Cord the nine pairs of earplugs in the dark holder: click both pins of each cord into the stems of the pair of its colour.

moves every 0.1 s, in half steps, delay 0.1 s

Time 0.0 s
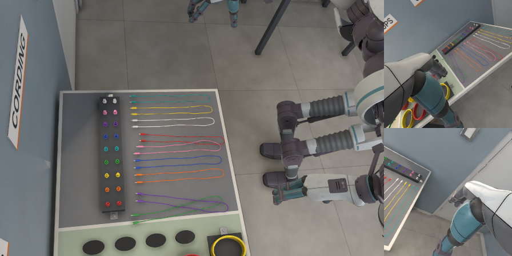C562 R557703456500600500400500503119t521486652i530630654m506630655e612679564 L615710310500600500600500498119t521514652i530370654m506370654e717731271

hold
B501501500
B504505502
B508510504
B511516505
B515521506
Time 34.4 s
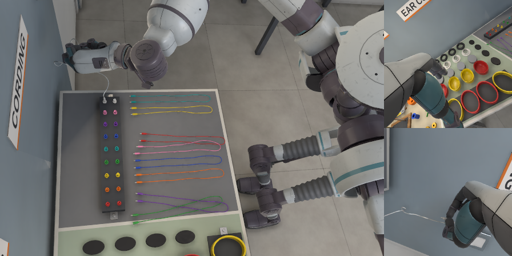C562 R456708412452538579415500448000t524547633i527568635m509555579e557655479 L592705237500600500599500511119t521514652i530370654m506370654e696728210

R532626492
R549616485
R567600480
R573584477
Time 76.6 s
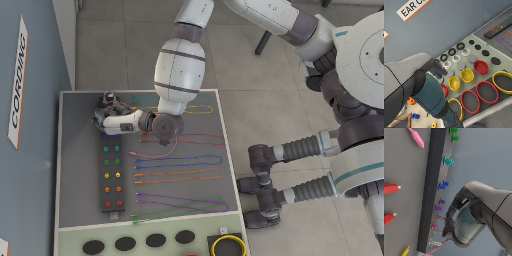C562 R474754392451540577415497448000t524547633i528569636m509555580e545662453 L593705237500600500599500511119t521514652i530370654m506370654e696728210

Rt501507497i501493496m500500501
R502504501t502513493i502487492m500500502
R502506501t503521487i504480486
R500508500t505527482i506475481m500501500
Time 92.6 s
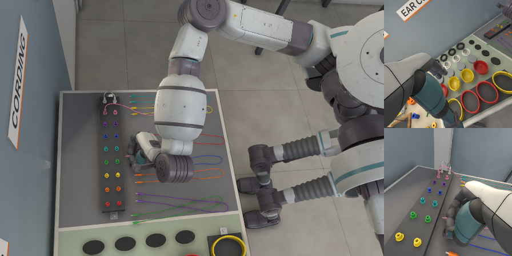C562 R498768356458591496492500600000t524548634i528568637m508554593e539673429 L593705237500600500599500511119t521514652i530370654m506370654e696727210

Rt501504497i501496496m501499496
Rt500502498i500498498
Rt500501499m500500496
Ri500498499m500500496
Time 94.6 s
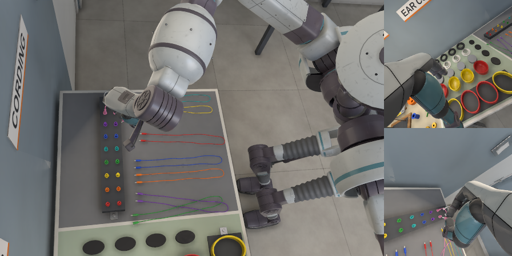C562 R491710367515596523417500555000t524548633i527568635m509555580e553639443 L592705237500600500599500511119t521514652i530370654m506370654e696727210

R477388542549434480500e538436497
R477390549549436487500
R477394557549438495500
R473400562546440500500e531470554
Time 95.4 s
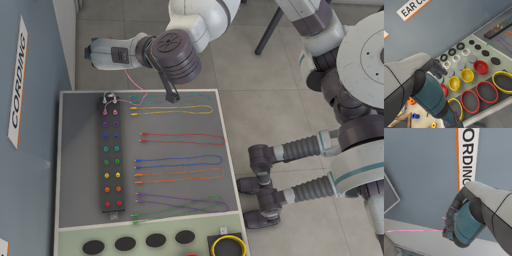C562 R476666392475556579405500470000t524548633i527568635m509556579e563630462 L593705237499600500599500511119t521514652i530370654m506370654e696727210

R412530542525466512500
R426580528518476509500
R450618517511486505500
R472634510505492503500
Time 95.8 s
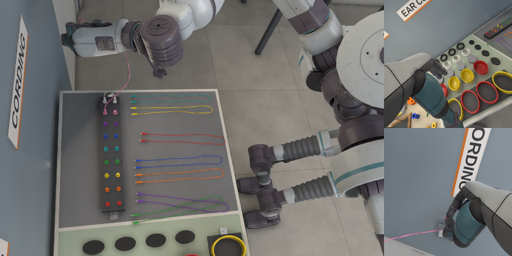C562 R459673400454539580413500450000t524548633i527568635m509556579e560639469 L593705237499600500599501511119t521514652i530370654m506370654e696728210

R489640505
R499636502500496500500t501505498i501494497
R507636500500498500500t501506497
R516634498t501507497i501493496
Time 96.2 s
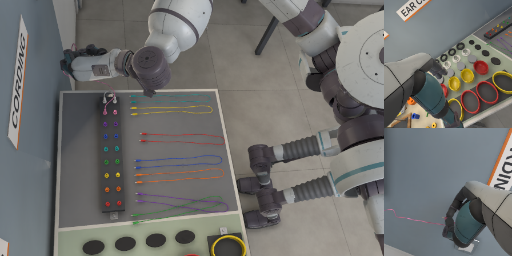C562 R457701401451538579415500448000t524548633i527568636m509556579e555651470 L593705237500600500599500511119t521514652i530370654m506370654e696727210

R526632493t501506497
R541622489t501507497
R560610482
R573596477e483520474
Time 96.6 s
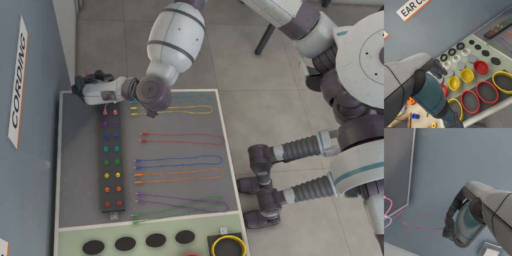C562 R465730399451538579415499448000t524548633i527568636m509556579e550662468 L592705237500600500599500511119t521514652i530370654m506370654e696727210

R576580476
R568568478
R551564486
R533558491
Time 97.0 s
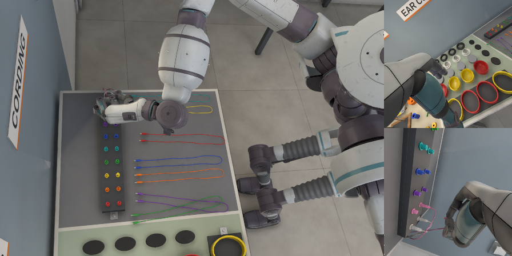C562 R478744395451537579415499447000t524548633i527568636m509556579e547667463 L593705237500600500599500511119t521514652i530370654m506370654e696727210

R519546493
R511532495t501505498i501494497
R504516498t501503499i501496498
hold
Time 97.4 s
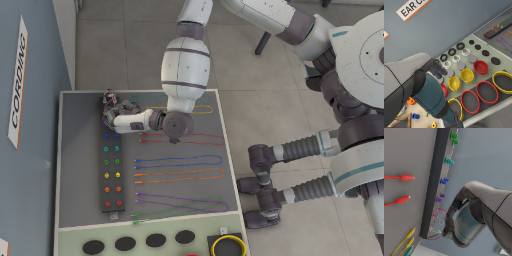C562 R482753393451538579415500448000t524548633i527568636m509556579e545671461 L592705237500600500599500511119t521514652i530370654m506370654e696727210

Rm500499501
hold
hold
R499502502
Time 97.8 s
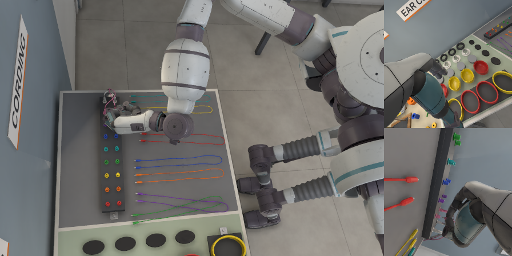C562 R482753394451538579415500448000t524548633i528568636m509555580e545671461 L592705237500600500599500511119t521514652i530370654m506370654e696727210

R499506504
R499510504
R499510502
hold
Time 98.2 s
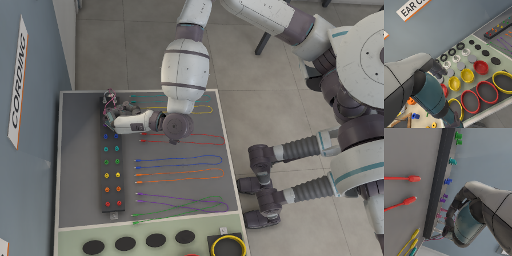C562 R482754394452538579415500448000t524548633i528568636m509555580e545671461 L593705237500600500599500511119t521514652i530370654m506370654e696727210

Rm500500501
Rt501504498i501495497m500501500
Rt501505498
Rt501508496i501492495
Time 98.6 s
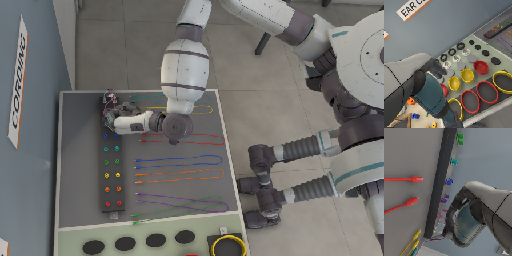C562 R482755394452538579415500448000t524548633i528568636m509556580e545672461 L593705237500600500599500511119t521514652i530370654m506370654e696727210

Rt503516491i503485490m500499501
R500502500t504524485i505477484
R501504498t505527483i506475482
R501508498i506475481m500500499
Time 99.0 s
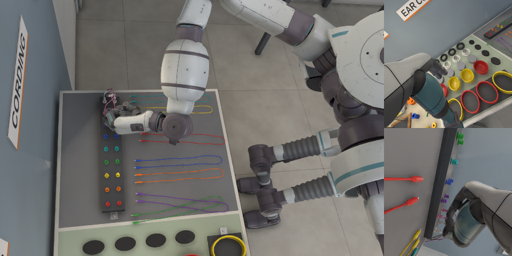C562 R482755394452538579415500448000t524548633i527568636m509555581e545672461 L593705237500600500599500511119t521514652i530370654m506370654e696727210

R501512498t505527482m500501498
R503518499501500498500i506474480
R503522499
R504524498
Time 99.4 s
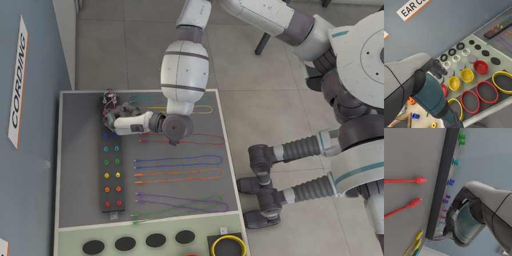C562 R482756394452537579415500448000t524549633i527569636m509556579e544673460 L593705237500600500599500511119t521514652i530370654m506370654e696727210

R504522498
hold
hold
R502510501t505520487i505479486
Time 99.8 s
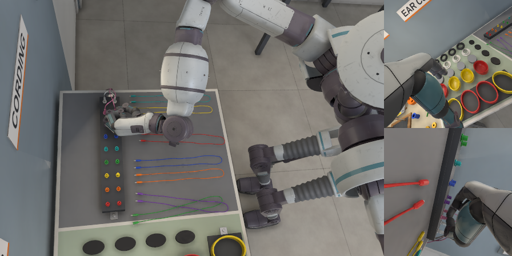C562 R482757394452537579415499448000t522549633i527569636m509556579e544673460 L593705237499600500599501511119t521514652i530370654m506370654e696727210

R502504501t502507496i502492496
R500502500t500499500i500501500
R501500498
Rt500499500
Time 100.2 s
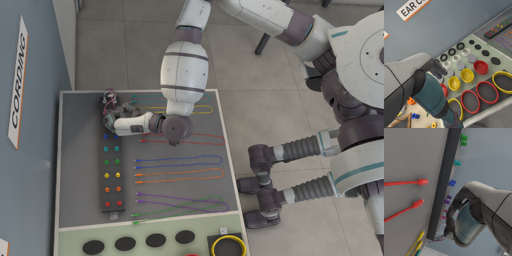C562 R482757394452538579415500448000t522549633i527570637m509556579e544673460 L593705237500600500599500511119t521514652i530370654m506370654e696727210

R501498498t500498500i500501500
R503486495t500496500i500503500
R508472488498502499500t500494500i499505500m500499504
R513462473492512494500t501495500i499504499m500500507
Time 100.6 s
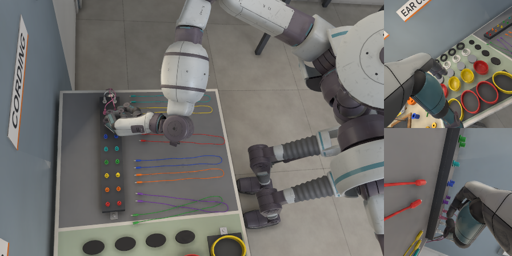C562 R483754393452538579414500448000t522545633i527572637m509556579e544671460 L592705237500600500599500511119t521514652i530370654m506370654e696727210

R516462458484526492500t502497500m500500507
R520476446473542487500m500500508e486500442 Le500498500
R521492440464554485500m500499506e485502430
R522498435456564487500m500499506e488492425
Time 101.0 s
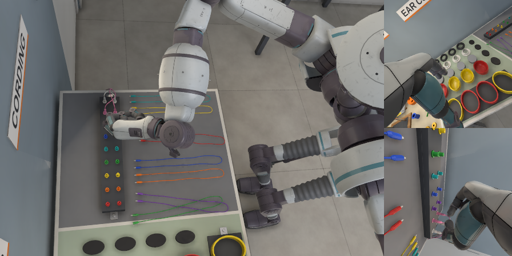C562 R488749383478556580404501473003t524542633i527575636m509555589e542670450 L593705237500600500599500511119t521514652i530370654m506370654e696727210

R525500435451568491500m500500502e496468423
R526498436449570497500m500500502e502458432
R528500437449570504500e503468445
R530502438450568510500e502484465
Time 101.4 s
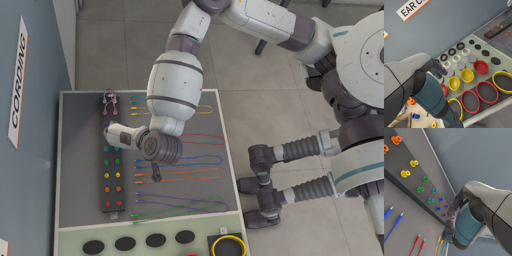C562 R496751366517584552404502528002t524542633i527575636m509554592e542664436 L593705237500600500599500511119t521514652i530370654m506370654e696727210

R532502437453568517500
R532502437454570522500
R535506437456570526500
R535506437462568532500
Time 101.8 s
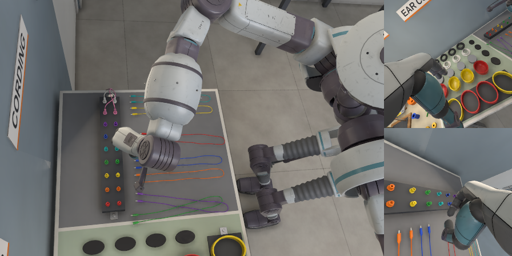C562 R502752353519597516424504565002t524542633i527575636m509554593e541668433 L592705237500600500599500511119t521514652i530370654m506370654e697727210

R539508435467568535500
R540510433472570539500e496514452
R538510432475570541500e505484428
R536512432481566543500e510476410
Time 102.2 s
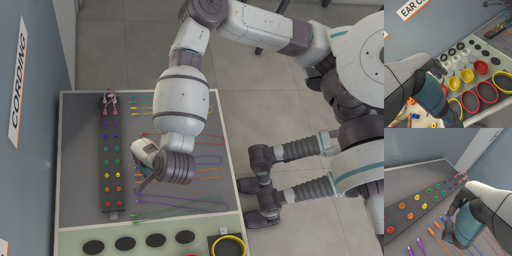C562 R509754338492599491463505593002t524542633i527575636m509554593e540669424 L592705237500600500599500511119t521514652i530370654m506370654e696727210

R533514436487560542500
R530516445493552536500e509508412
R523518455497544529500e509518419
R516522470498532521500e501544445
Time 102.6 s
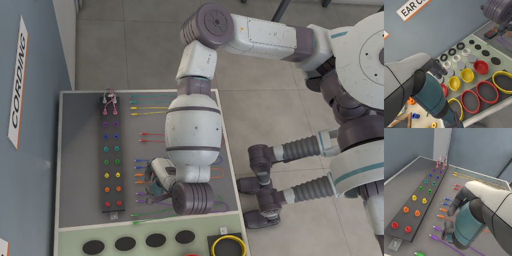C562 R514756326463593493499507600002t524542633i527575636m509554593e542669406 L592705237500600500599500511119t521514652i530370654m506370654e696727210

R511528481499518512500e493564471
R501516491500508507500e495540489
Re498518496
R502500501500500500500
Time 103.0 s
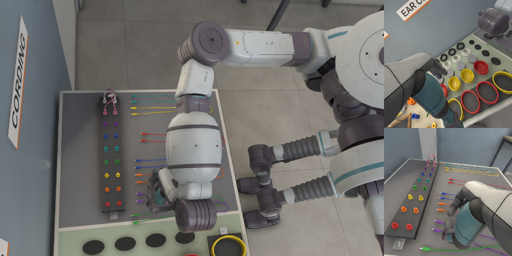C562 R515760324457590497508507599002t524542633i527575636m509554593e541678402 L592705237500600500599500511119t521514652i530370654m506370654e696727210

hold
R497500501i500499500
R489502502t500501500
R480504501t500502500i500498500e497518505
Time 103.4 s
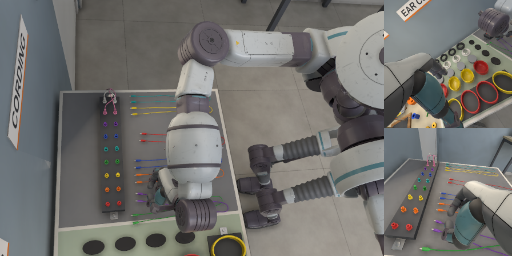C562 R514760324457590497508507599002t524542633i527574636m509554593e541679403 L593705237500600500599500511119t521514652i530370654m506370654e696727210

R474510502500502500500t500502499i500498499e496524502
R474518502t500501500i500499500e497520501
R482524502e497522501
R491524499e496532502
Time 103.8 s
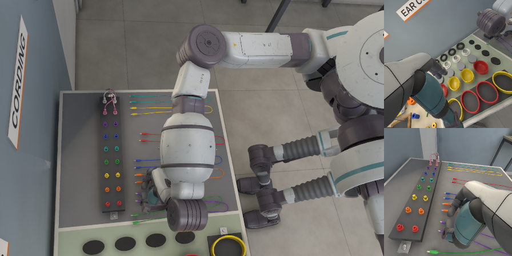C562 R509763325458591498509507599000t524544633i527573636m509554593e540683403 L592705237500600500599500511119t521514652i530370654m506370654e696727210

R498522499
R500520500t500501500i500498500
R500512500t500504500i501495500
R502508501i501495500
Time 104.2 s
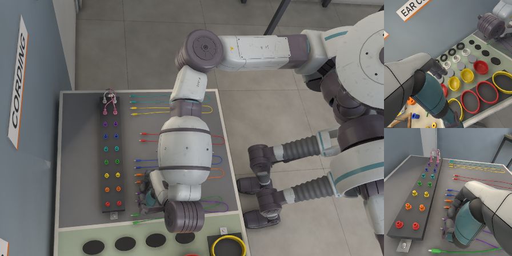C562 R509767325457590497509507599000t524545633i527571636m509554593e540687403 L592705237500600500599500511119t521514652i530370654m506370654e696727210

Rt500504500i501495500
Rt499503500i500496500
Rt500500499i500498498
Rt500502498i500496497m500500497
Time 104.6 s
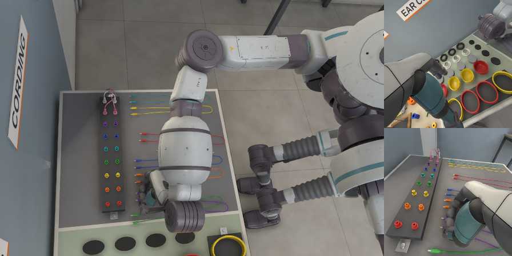C562 R509767325457590497509507599000t524547634i527568637m509554593e540687403 L593705237500600500599500511119t521514652i530370654m506370654e696727210

Rt500504497i501495496m500499496
hold
R500500500t500506497i501494497m500500496
R498492499t500507497i501493496m500500496
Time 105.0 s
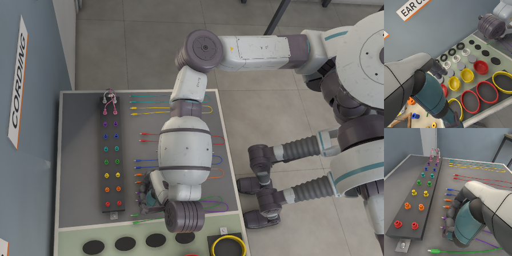C562 R509767325457590497509507599000t525547633i527568636m509554588e540687403 L593705237500600500599500511119t521514652i530370654m506370654e696727210

R497478501t500506497i501494497m500500496
R496462507501494496500t500504498i501496498m500500496e502458511
R492452516499484490500t501503498m500500496e504428522
R484446528502472479500m500500496e507406541
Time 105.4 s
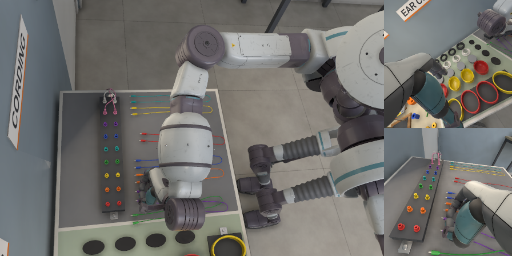C562 R508761326460592495504507600000t524547633i528568636m509554583e540679405 L592705237500600500599500511119t521514652i530370654m506370654e696727210

R474446538503460471500t501504498m500501497e507416558
R468452548506448463500t500505498i501495497m500501498e503440574
R462456554511442459500i501496498m500501498
R459464557517436456500t500504498m500501498
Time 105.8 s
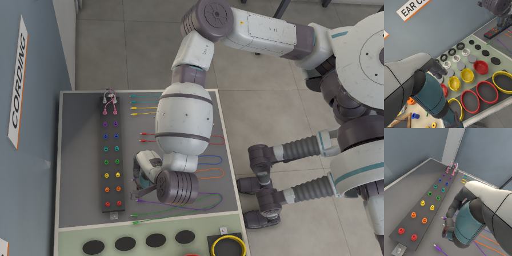C562 R503751335487599490471505596000t525546633i528568636m509555580e541666419 L592705237499600500599501511119t521514652i530370654m506370654e696727210

R459476557523432455500
R458484556528430458500t500505498i500495497
R456490555532428463500t501506498i501494497
R459496554538428468500t501507497i501493496
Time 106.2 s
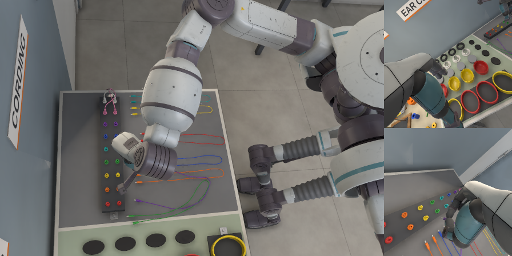C562 R496747348517598511430504571000t524546633i527568636m509556578e542663427 L592705237500600500599500511119t521514652i530370654m506370654e697727210

R462498554542430473500t501508496
R465500551546430478500
R465502551547430483500e506482502
R467502553550430490500e506482509
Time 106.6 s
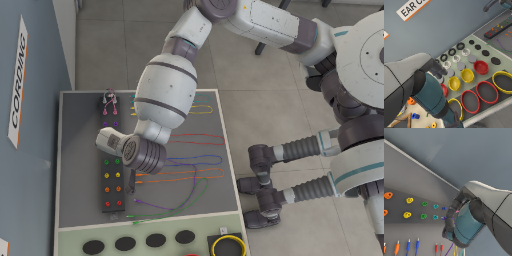C562 R488746361518584551404503529000t524547633i528568636m509556578e543660426 L593705237500600500599500511119t521514652i530370654m506370654e696727210

R469502554549430495500e507478514
R472502553549430502500e503492538
R474502553546434507500e500504553
R477506549541440511500e504496548
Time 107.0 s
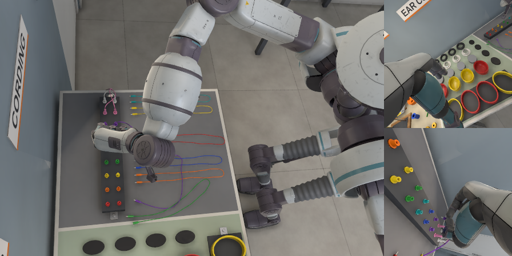C562 R480746373485560578402501481000t524547633i528568636m509556578e544658433 L593705237500600500599500511119t521514652i530370654m506370654e696727210

R479506546536448515500t501506497i501494497
R485516536529456514500t501505497
R488528528521466512500i501495498e499512531
R494536516513480506500t500503498i501496498e490540537
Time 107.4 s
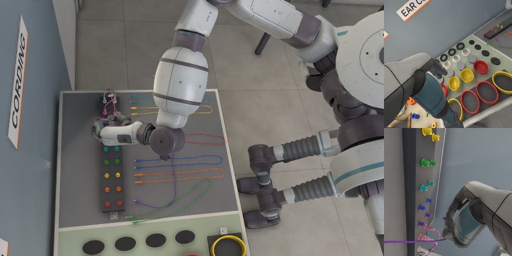C562 R475747381454539580413500450000t525547633i528568636m509556578e545656440 L593705237499600500599501511119t521514652i530370654m506370654e696727210

R497536508m500500501e488544518
R499522502
hold
Rm500500501
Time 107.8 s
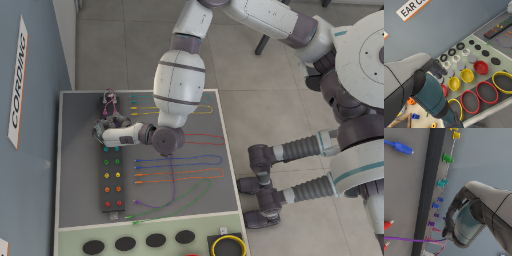C562 R475752381452537579415500448000t524547633i528568636m509556579e543662442 L592705237500600500599500511119t521514652i530370654m506370654e696727210

R500500500
hold
hold
hold
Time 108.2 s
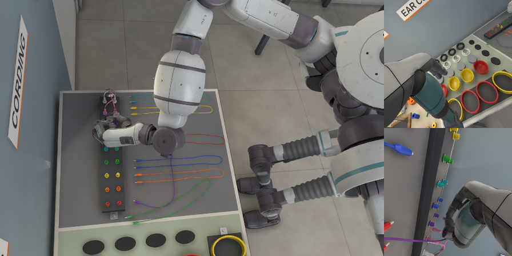C562 R475752382452537579415500448000t524547633i528568636m509556580e543662442 L592705237500600500599500511119t521514652i530370654m506370654e696727210

R500500500
hold
hold
R500506500499500497500
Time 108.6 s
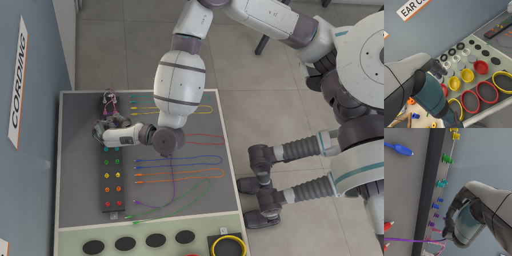C562 R475752381452537579415500448000t524547633i528568636m509556580e543662442 L593705237500600500599500511119t521514652i530370654m506370654e696727210

R499508497499500494500
R499510497501500496500
R500510500
hold
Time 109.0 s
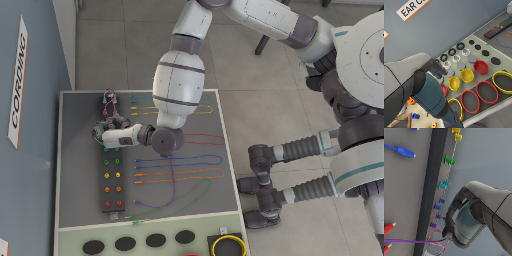C562 R475754381453538579415503448000t524546633i528568636m509556580e543663442 L593705237500600500599500511119t521514652i530370654m506370654e696727210

R500504500t501505498i500495497
hold
Rt501506498i501494497m500500499
Rt502509496i502491495m500499500
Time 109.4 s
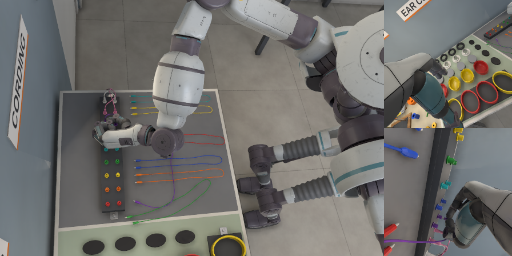C562 R475754381453539579415503448000t523546633i527568636m509556580e543663442 L593705237500600500599500511119t521514652i530370654m506370654e696727210

R500502500t504517491i504484490m500499501
R500504500t505526484i505476482
R500506500t506528483i506475481
R500508500t506528482m500501499
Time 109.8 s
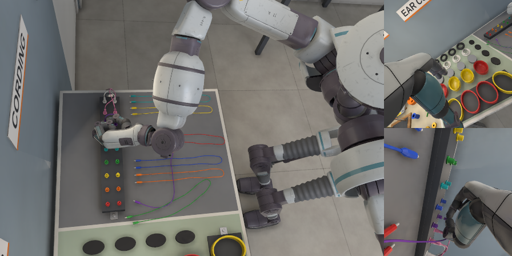C562 R475754381453539579415502448000t523547633i528568636m509555581e543663442 L593705237500600500599500511119t521514652i530370654m506370654e696727210

R500514500i506474480
R500520500m500501498
R503524499
R502526501
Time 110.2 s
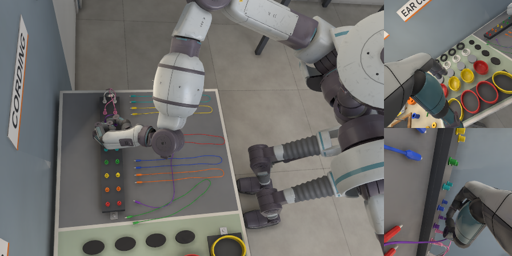C562 R475756381453538579415502448000t523547633i527568636m509556579e542664441 L593705237499600500599501511119t521514652i530370654m506370654e697727210

R502522501
hold
hold
R501518503
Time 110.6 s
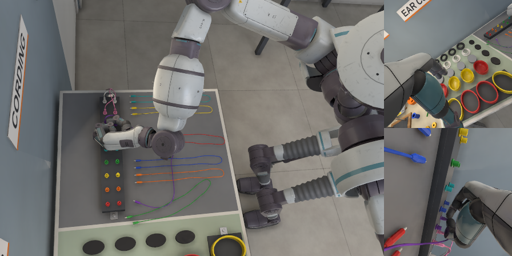C562 R475756381452538579415502448000t521547633i527568637m509556579e542664441 L593705237499600500599501511119t521514652i530370654m506370654e697727210

R501516503t508527482
R499510502t507521487i505480485m500499503
R499504502t505506495i502494494m500498509
R499502502t504496499i500505498m500499509
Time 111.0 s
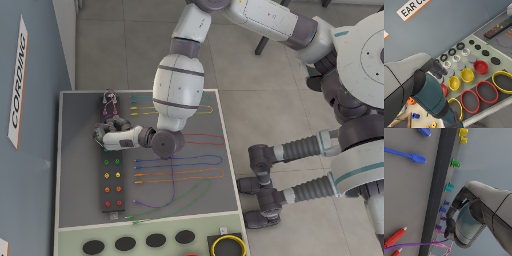C562 R475756381453539579415502448000t521547633i527568636m509555582e542664441 L593705237500600500599500511119t521514652i530370654m506370654e696727210

Rt504494500i500506499m500500508
Rt503494501i499507500m499500507
R501496498i499504501
R504484493t499499500i499501500
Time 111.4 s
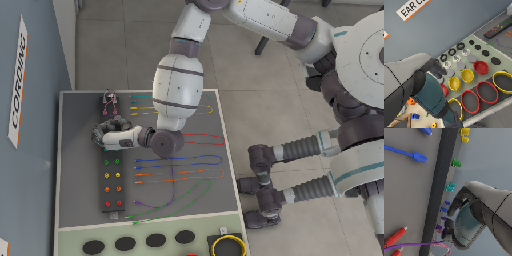C562 R475757381453539579415503448003t525542633i527575635m508554592e542664441 L592705237500600500599500511119t521514652i530370654m506370654e696727210

R507472486498502499500
R513464473493512496500t499501500i500499500
R517464461484524492500
R520476446473540489500
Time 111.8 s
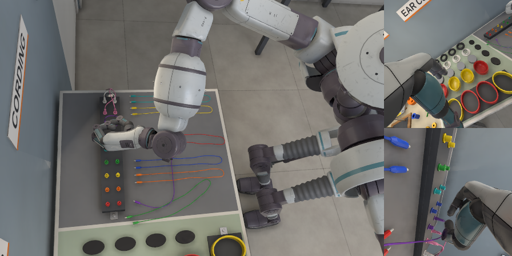C562 R478750376460544580411502455002t524542633i527575635m508554593e543662438 L593705237500600500599500511119t521514652i530370654m506370654e696727210

R520490438465552488500
R521500432457560488500
R523502429452564492500
R526502429450566500500
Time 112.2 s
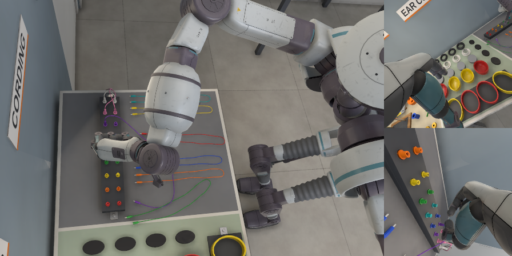C562 R484750362497570572400502494002t524542633i527575635m508554593e540670429 L592705237500600500599500511119t521514652i530370654m506370654e696727210

R530502431451566505500
R530502434452566511500e497518462
R531502432453566517500e504488462 Le500502500
R534500431456566523500e505484465
